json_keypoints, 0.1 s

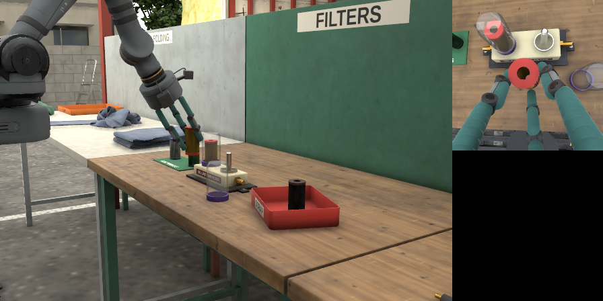R 530 -66 147, 54 10 -84, 56 -78 27, 46. Camera -85 -1258 357, 52 84 -18, 85 -53 0
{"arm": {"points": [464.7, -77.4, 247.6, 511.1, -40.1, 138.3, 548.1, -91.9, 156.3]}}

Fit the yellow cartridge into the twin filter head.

{"arm": {"points": [504.5, -85.0, 270.6, 554.0, -51.9, 161.7, 586.0, -103.9, 178.9]}}
